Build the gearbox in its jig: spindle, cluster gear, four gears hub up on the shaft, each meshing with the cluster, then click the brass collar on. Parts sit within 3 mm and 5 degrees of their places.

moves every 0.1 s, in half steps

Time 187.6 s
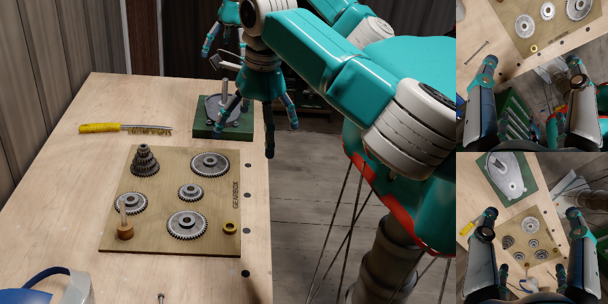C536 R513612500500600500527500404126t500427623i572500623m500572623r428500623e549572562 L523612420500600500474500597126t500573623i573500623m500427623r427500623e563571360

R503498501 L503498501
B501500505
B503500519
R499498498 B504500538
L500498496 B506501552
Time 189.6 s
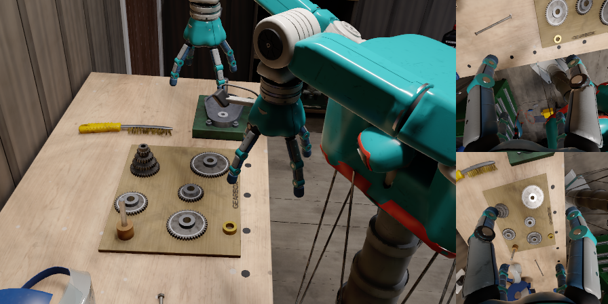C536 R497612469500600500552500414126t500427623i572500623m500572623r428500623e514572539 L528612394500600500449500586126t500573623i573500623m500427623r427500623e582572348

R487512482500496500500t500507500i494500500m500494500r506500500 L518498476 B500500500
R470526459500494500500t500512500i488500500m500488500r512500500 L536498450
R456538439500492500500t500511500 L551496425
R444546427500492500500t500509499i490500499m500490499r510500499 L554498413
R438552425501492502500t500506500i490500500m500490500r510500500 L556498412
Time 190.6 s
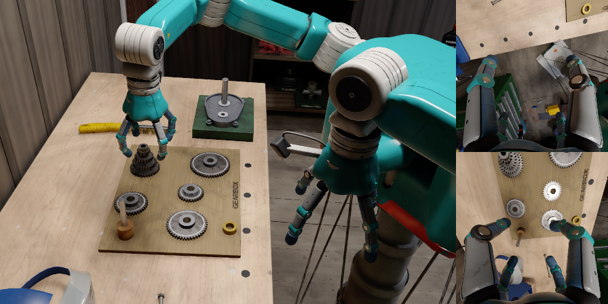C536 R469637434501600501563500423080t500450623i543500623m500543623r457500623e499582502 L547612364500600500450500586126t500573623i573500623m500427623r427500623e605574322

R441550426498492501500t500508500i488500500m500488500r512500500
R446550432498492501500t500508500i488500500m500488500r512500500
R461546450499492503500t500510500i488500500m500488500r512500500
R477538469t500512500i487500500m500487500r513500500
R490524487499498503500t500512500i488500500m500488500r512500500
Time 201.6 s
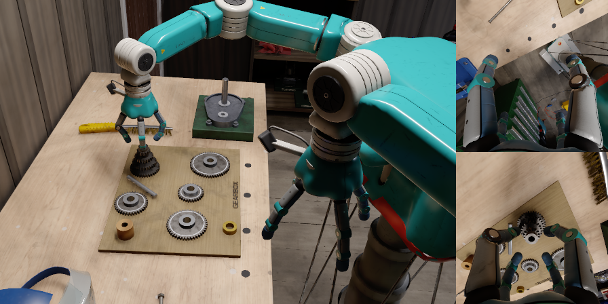C536 R459661478500600500598500519053t500467623i533500623m500533623r467500623e512599527 L541612362500600500472500596126t500573623i573500623m500427623r427500623e591576312

R504522498
R503546496
R503552496e497520493
R502544499
R502526499
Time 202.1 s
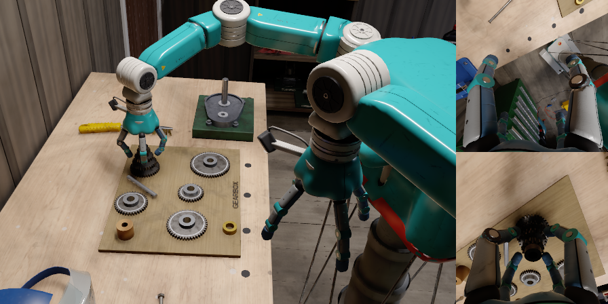C536 R459672477500600500598500519053t500467623i533500623m500533623r467500623e511603525 L541612362500600500472500596126t500573623i573500623m500427623r427500623e591577312

R501510502
R501502502
R503500501
hold
hold
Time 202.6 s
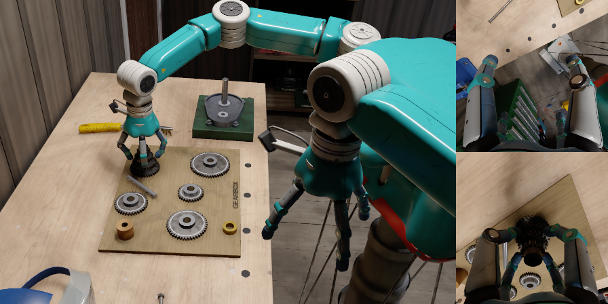C536 R459673477500600500598500519053t500467623i533500623m500533623r467500623e511604525 L541612362500600500472500596126t500573623i573500623m500427623r427500623e591577312

R501498502t500504500i496500500m500496500r504500500
R501500502t500505500i490500500m500495500r505500500
R503500501t500505500m500495500
Rt500505500i495500500m500495500r505500500
Rt500505500i501500500m500495500r505500500
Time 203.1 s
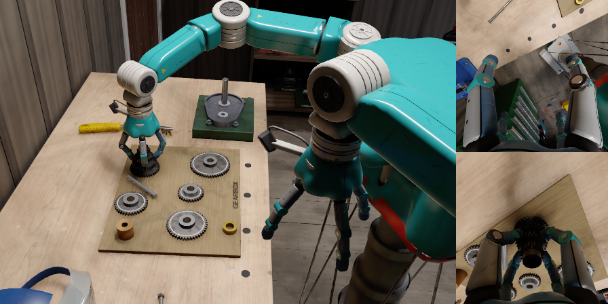C536 R459674477500600500598500519041t500473623i526500623m500528623r472500623e511605525 L541612362500600500472500596126t500573623i573500623m500427623r427500623e591577312

Ri501500500m500495500r505500500
Rt500508497i486500495m500488496r512500496
Rt500515493i476500490m500479490r520500490
R503494501
R503490501t500512494i481500492m500482492r517500492
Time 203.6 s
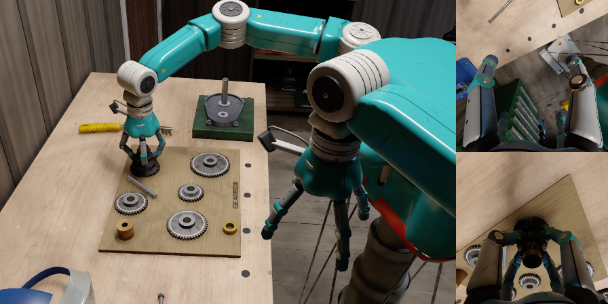C536 R459674477500600500598500519037t500475623i525500623m500525623r475500622e511605526 L541612362500600500472500596126t500573623i573500623m500427623r427500623e591577312

R506486508
R509486515t500514494i479500491m500480491r519500491
R512492516t500517492i476500488m500477488r523500488
R510496513t500518491i473500486m500474486r526500487
R505498506
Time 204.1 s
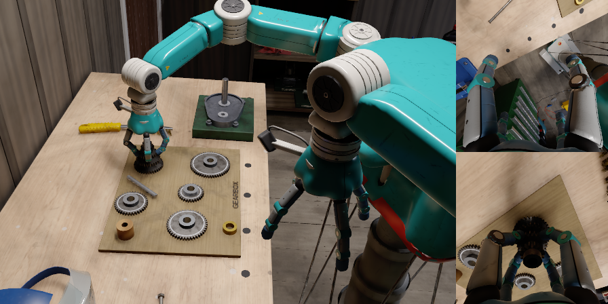C536 R461674480500600500598500519036t500475622i525500623m500525623r475500622e512604529 L541612362500600500472500596126t500573623i573500623m500427623r427500623e591577312

R501498502t500518491
Rr526500487
L503498501
hold
Rt500519491i472500485m499473485r526500486
R503498501t500514494i478500490m500479490r521500491
Rt500505498i492500497m500492497r507500497
R503496501t500499500i501500500m500501500r499500500
R503494501t500498500i502500500m500502500r498500500
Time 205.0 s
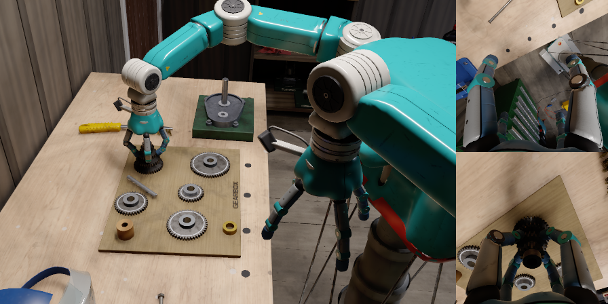C536 R461674480500600500598500519038t500474623i526500623m500526623r474500623e512604529 L541612362500600500472500596126t500573623i573500623m500427623r427500623e591577312

R502490499t500497500i503500500m500503500r497500500
R502468499t500496500i504500500m500504500r496500500
R503446501t500494500i506500500m500505500r495500500
R503442501t500496500
R503448501t500497500m500503500r497500500
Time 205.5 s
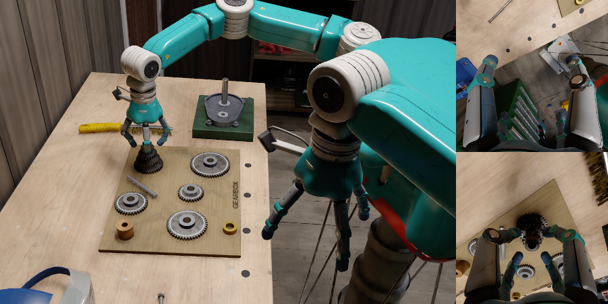C536 R461665480500600500598500519050t500468623i532500623m500531623r469500623e513600530 L541612362500600500472500596126t500573623i573500623m500427623r427500623e591577312

R503468501
hold
hold
hold
hold
R500496496500492500500t500503500i496500500m500496500r503500500
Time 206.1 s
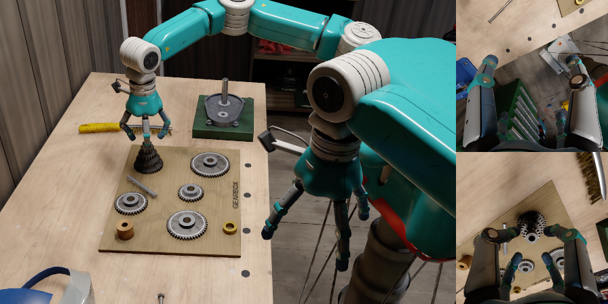C536 R461661480500600500598500519053t500467623i533500623m500533623r467500623e513598530 L541612362500600500472500596126t500573623i573500623m500427623r427500623e591577312

R498494490500484500500t500504500i495500500r504500500
R496494486500476500500m500495500
R494494483500468500500t500504500i495500500m500496500r504500500
R493496481500464500500t500504500i495500500m500496500r504500500
R494496478500462500500t500504500r504500500
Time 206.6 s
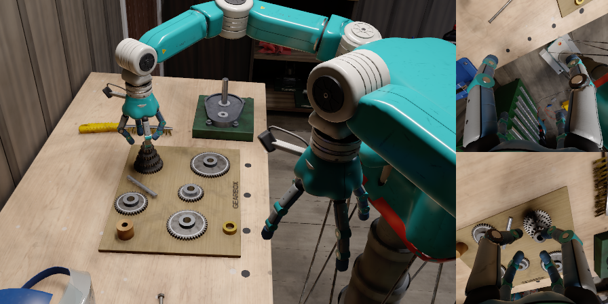C536 R460660476500600500590500543042t500472623i527500623m500527623r472500623e512599526 L541612362500600500472500596126t500573623i573500623m500427623r427500623e591577312

R492496477500462500500i495500499m500495499r504500499
R490496474500462500500t500509497i485500495m500485495r514500495
R492498473498464501500t500502499i496500499m500497499r503500499
R492500473498464501500t500507498i490500496m500491497r510500497
R493504475500464500500t500496502i508500503m500507503r494500503
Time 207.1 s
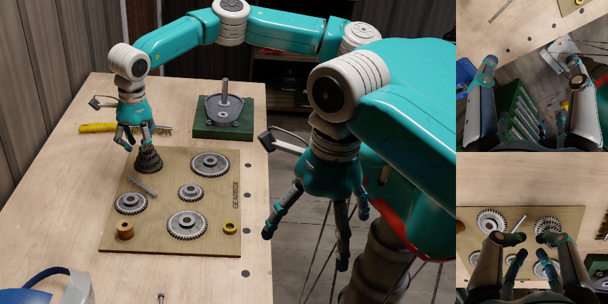C536 R457661469500600500569500572026t500479621i517500621m500518621r481500620e510601518 L541612362500600500472500596126t500573623i573500623m500427623r427500623e591577312

R493508477500462500500
R494510483500462500500
R496512486500464500500i504500501
R497516488500464500500
R498518490501464502500
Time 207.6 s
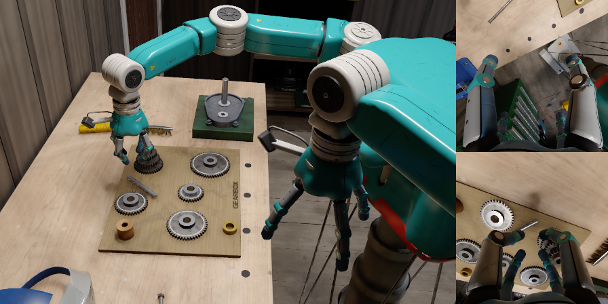C536 R455665464501600500540500592036t500475623i524500623m500524623r476500623e509604512 L541612362500600500472500596126t500573623i573500623m500427623r427500623e591577312

R499518494499464503500
R501518497498464501500
R502514499500462500500
R502512499500464500500
R500508500500468500500
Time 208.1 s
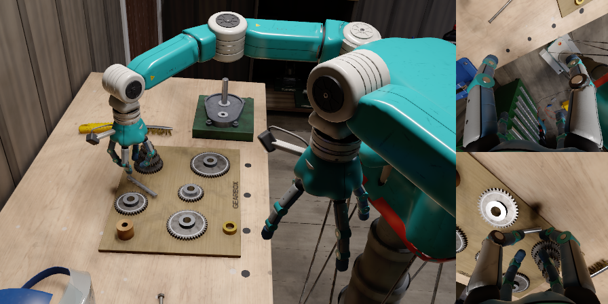C536 R455670463500600500505500600036t500475623i524500623m500524623r476500623e509607511 L541612362500600500472500596126t500573623i573500623m500427623r427500623e591577312

R501506502500472500500
R503508501500482500500
R502508499
R502506499
hold
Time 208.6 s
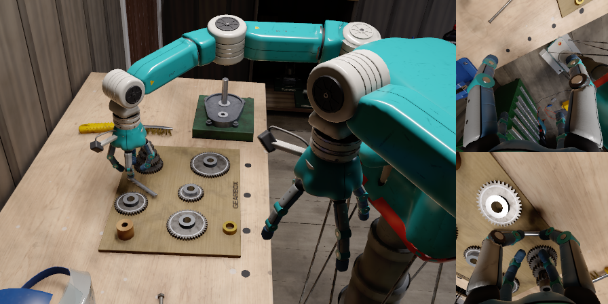C536 R454673463500600500491500600036t500475623i524500623m500524623r476500623e509609510 L541612362500600500472500596126t500573623i573500623m500427623r427500623e591577312

hold
hold
R501512502
R498526501
R500530500
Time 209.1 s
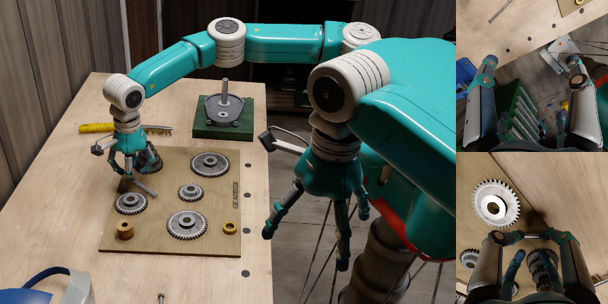C536 R454676463500600500492500600036t500475623i525500623m500524623r476500623e509611509 L541612362500600500472500596126t500573623i573500623m500427623r427500623e591577312

R500526500
R502522499500502500500
R502514499
hold
hold
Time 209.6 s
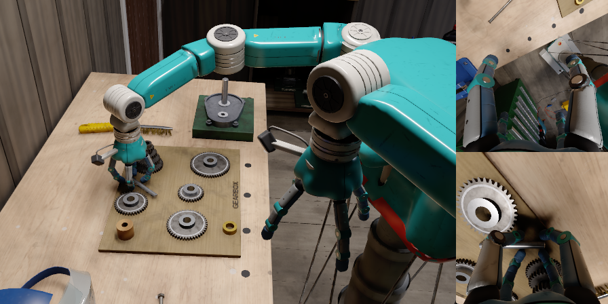C536 R454682463500600500493500600036t500475623i525500623m500524623r476500623e509614508 L541612362500600500472500596126t500573623i573500623m500427623r427500623e591577312

hold
R501500502
R501504502
R503504501
R503496501
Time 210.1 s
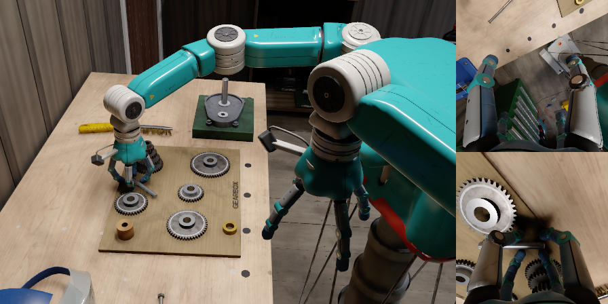C536 R454682463500600500493500600036t500475623i524500623m500524623r476500623e509614508 L541612362500600500472500596126t500573623i573500623m500427623r427500623e591577312

hold
hold
hold
hold
hold
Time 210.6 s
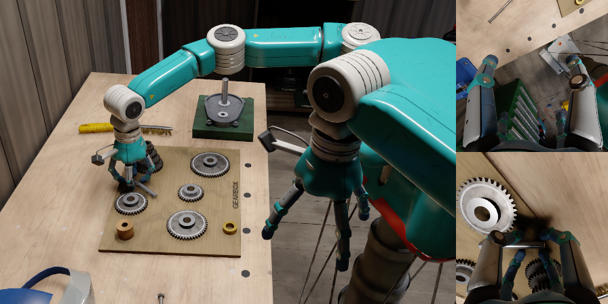C536 R454682463500600500493500600036t500475623i524500623m500524623r476500623e509614508 L541612362500600500472500596126t500573623i573500623m500427623r427500623e591577312

Rt500507500i493500500m500492500r507500500
R501498502t500506500i495500499m500495499r505500499
Rt500512495i482500492m500482492r518500492
Rt500521488i469500481m500469480r531500481
Rt500526482i464500472m500463471r536500472
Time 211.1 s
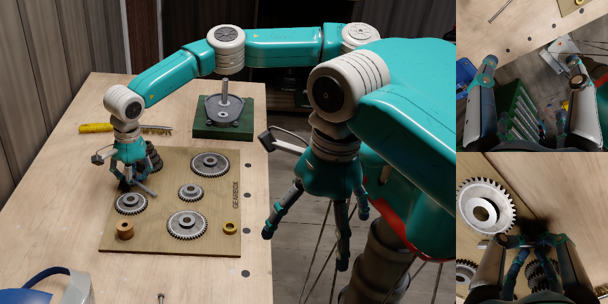C536 R454682463500600500493500600014t500486620i514500620m500513620r487500619e509614508 L541612362500600500472500596126t500573623i573500623m500427623r427500623e591577312

Rt500521486i468500476m500469476r530500477
Rm500469475r530500476
hold
Ri469500475
R500494500
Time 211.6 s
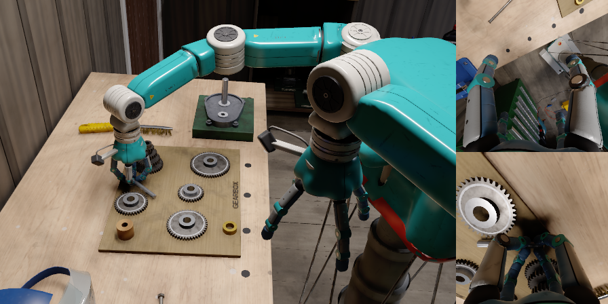C536 R454682463500600500493500600012t500488619i513500620m500513620r488500620e509614508 L541612362500600500472500596126t500573623i573500623m500427623r427500623e591577312

R500484500
R503472501
R503454501
R503438501
R502426499
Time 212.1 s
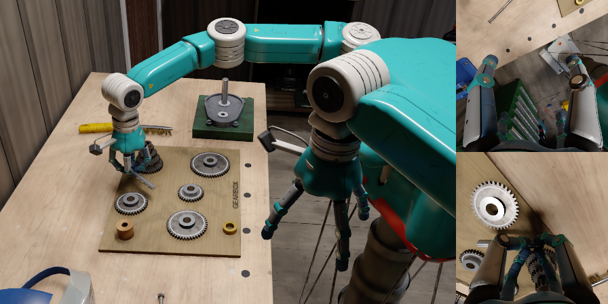C536 R454673463500600500493500600012t500488619i513500620m500513620r488500620e509609509 L541612362500600500472500596126t500573623i573500623m500427623r427500623e591577312

R502418499500502500500
R503412501501514502500
R503406501504526505500
R503404501511530510500
R508406503517530512500
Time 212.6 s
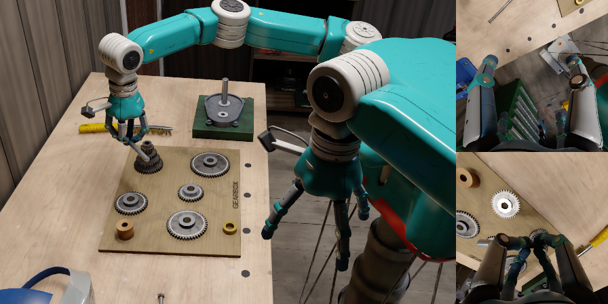C536 R454649463496600504509496600012t500488619i513500620m500513620r488500620e510597510 L541612362500600500472500596126t500573623i573500623m500427623r427500623e591577312

R518416514520526515500
R527430529523520516500
R537446547526516517500
R548464555527514516500
R556482562529512515500
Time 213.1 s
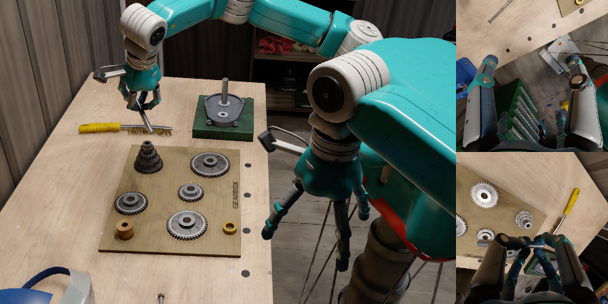C536 R462633473484595528529477593012t500488619i513500620m500513620r488500620e513584516 L541612362500600500472500596126t500573623i573500623m500427623r427500623e591577312

R559492569531512514500
R560496571531510514500e522466543
R562498570531508514500e529450533
R561498569531506514500e532444520
R562498570533506513500e532444512
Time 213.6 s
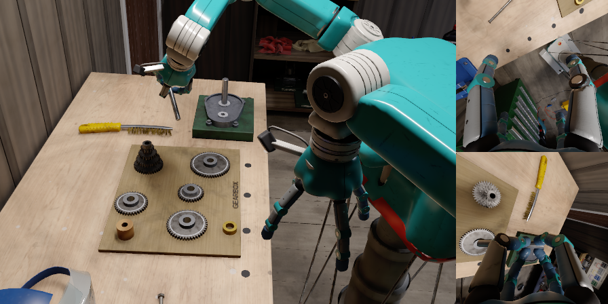C536 R477632493474579556542457580012t500488619i513500620m500513620r488500620e520573527 L541612362500600500472500596126t500573623i573500623m500427623r427500623e591577312

R561498573532506512500e529456511
R560498571532506512500e520474515
R559498569533504513500e516480510
R560498571533504513500e516478506
R562502570534504511500e510490506
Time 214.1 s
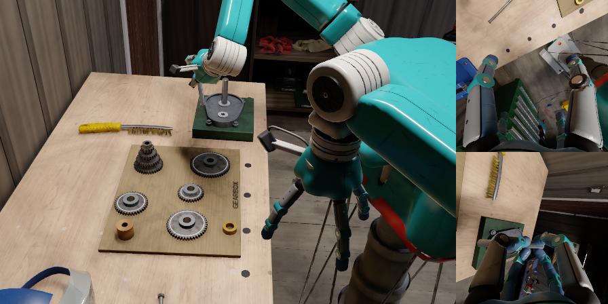C536 R493632514468554578552441562012t500488619i513500620m500513620r488500620e527564531 L541612362500600500472500596126t500573623i573500623m500427623r427500623e591577312

R559508569534504511500e499506507
R552518564533502513500e489512490
R546530556533502513500e476516463
R536546538534502511500e458534434
R524558524534502511500e447556410
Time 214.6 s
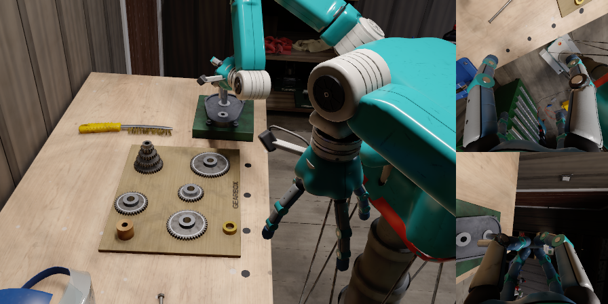C536 R507639530466523591560431540012t500488619i513500620m500513620r488500620e522568524 L541612362500600500472500596126t500573623i573500623m500427623r427500623e591577312

R511556515533502513500e449574411
R504546505530500512500e460578428
R503528501519500507500e477552456
R503512501
hold
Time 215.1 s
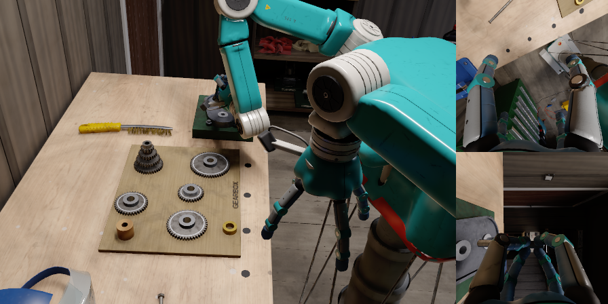C536 R508649532465500594566429524012t500488619i513500620m500513620r488500620e513583508 L541612362500600500472500596126t500573623i573500623m500427623r427500623e591577312

R502500499
hold
hold
hold
R509506496
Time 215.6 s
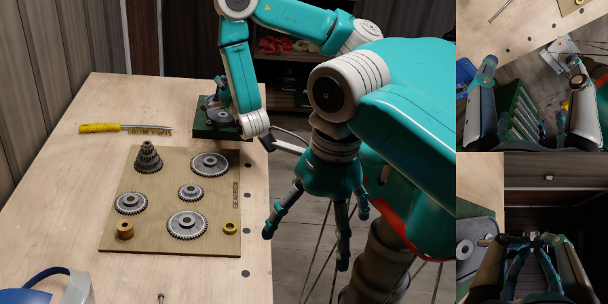C536 R508650531465500594566429525012t500488619i513500620m500513620r488500620e513584508 L541612362500600500472500596126t500573623i573500623m500427623r427500623e591577312

R514516491e495518476
R511516490e496514469
R506510495e499510474
R504508498e499510487
R503508501
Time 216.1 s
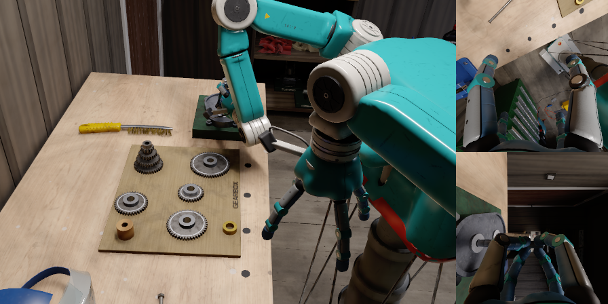C536 R510654530465500594566429524012t500488619i513500620m500513620r488500620e512587502 L541612362500600500472500596126t500573623i573500623m500427623r427500623e591577312

R502510499
R502508499
hold
hold
hold
R502510499
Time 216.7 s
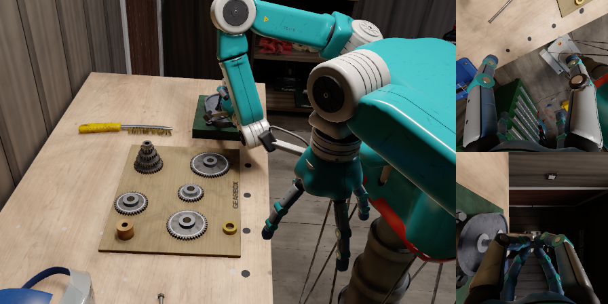C536 R510656530465500594566429524012t500488619i513500620m500513620r488500620e511589502 L541612362500600500472500596126t500573623i573500623m500427623r427500623e591577312

R503520501
R503514501
hold
hold
hold
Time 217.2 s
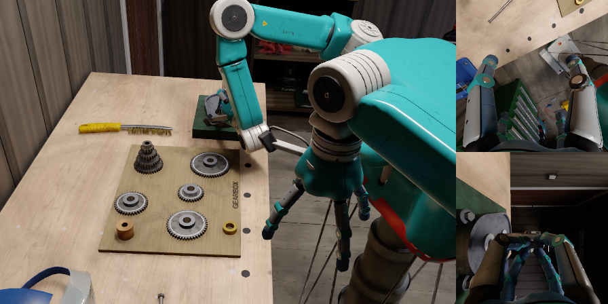C536 R510659530465500594566429524012t500488619i513500620m500513620r488500620e511592501 L541612362500600500472500596126t500573623i573500623m500427623r427500623e591577312

R500500500t500515490i475500482m500475482r524500482
Rt500505497i491500495m500491495r509500495
Rt500499500i501500500m500501500r499500500
R503498496t500498500i502500500m500502500r498500500
R508498485t500497500i503500500m500503500r496500500
R511494473t500496500i504500500m500504500r496500500e504496465
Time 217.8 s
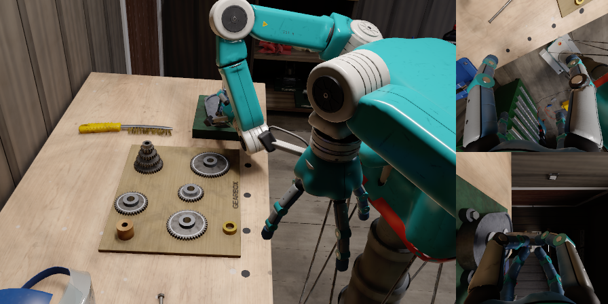C536 R511659528465500594566429525017t500485619i515500621m500515620r485500620e511592500 L541612362500600500472500596126t500573623i573500623m500427623r427500623e591577312

R511472477t500485503i515500502m500515502r484500502e511472462
R507448486t500485503i516500502m500516502r484500502e516448482
R504424494t500487503m500514502r486500502
R502404499t500493501i508500501m500508501r492500501
R503396501t500496501m500504501
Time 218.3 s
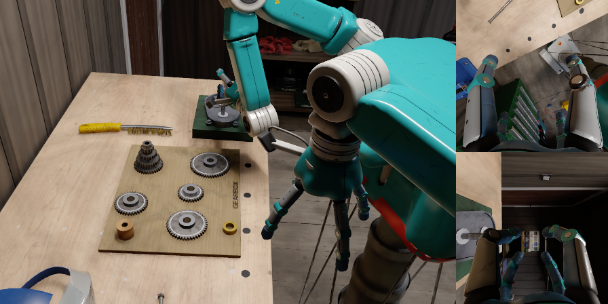C536 R512640525465500594566429525049t500469623i531500623m500531623r469500623e516576498 L541612362500600500472500596126t500573623i573500623m500427623r427500623e591577312

R503398501
R503412501r498500500
R503432501i501500500m500501500
R500462500
R500486500
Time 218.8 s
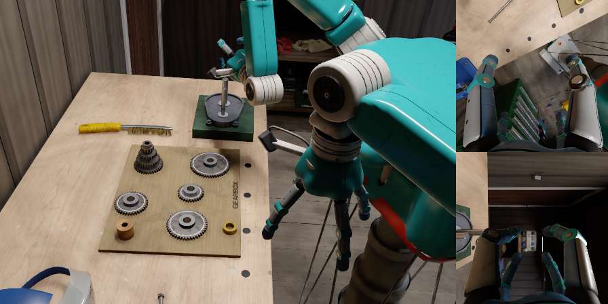C536 R512623525465500594566429525053t500467623i533500623m500533623r467500623e527557506 L541612362500600500472500596126t500573623i573500623m500427623r427500623e591577312

hold
hold
hold
R499502498496500502500
R494512492489502505500
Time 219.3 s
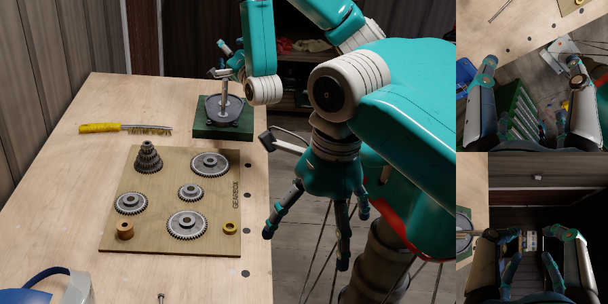C536 R511624524465502594567430526053t500467623i533500623m500533623r466500623e527557506 L541612362500600500472500596126t500573623i573500623m500427623r427500623e591577312

R488526484479506512500
R480542472468512517500
R473552462457518522500e480528518
R466560452448522526500e477536526
R459566442441530530500e477538526
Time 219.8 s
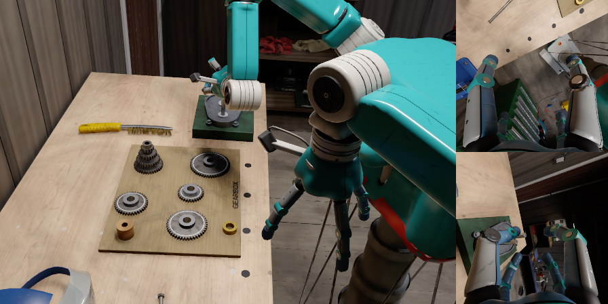C536 R504639514477532592583458535053t500467623i533500623m500533623r466500623e522564509 L541612362500600500472500596126t500573623i573500623m500427623r427500623e591577312

R454566431434538533500e478542528
R448560423430546535500e478544533
R443550421430554535500e479548534
R435538422430560535500e483546534
R429524429433564531500e488542535
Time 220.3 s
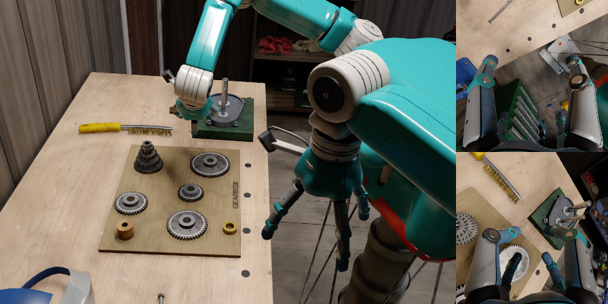C536 R488654491499580560600502499053t500467623i533500623m500533623r466500623e516576517 L541612362500600500472500596126t500573623i573500623m500427623r427500623e591577312

R425512438436568528500e488544536
R422500452441568525500e493540537
R424492470448564522500e496536535
R430488482455558517500e497534530
R440486491464548513500e498528523
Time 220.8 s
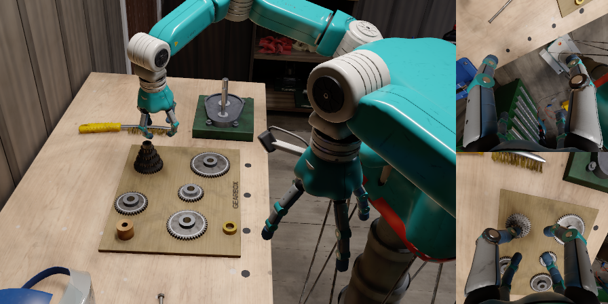C536 R468654480503599513580505440053t500467623i533500623m500533623r466500623e514587526 L541612362500600500472500596126t500573623i573500623m500427623r427500623e591577312

R451484499472540511500
R468488502481526507500
R486492502490514502500
R496496502
hold
